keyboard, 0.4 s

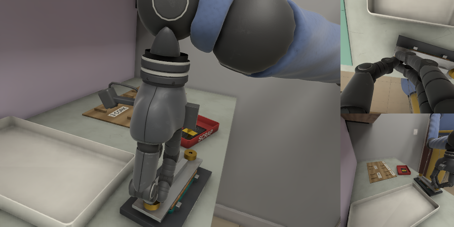R -2 244 263, -1 100 -1, 26 1 97, 0, tips 0 -6 174, 15 4 177, -15 5 177. Base. Camera 318, 4 39 92, 99 -11 0

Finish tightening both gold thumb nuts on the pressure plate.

> a2 w1 e43 thumb 0 3 -1 index 0 -2 -1 middle 0 -2 -1
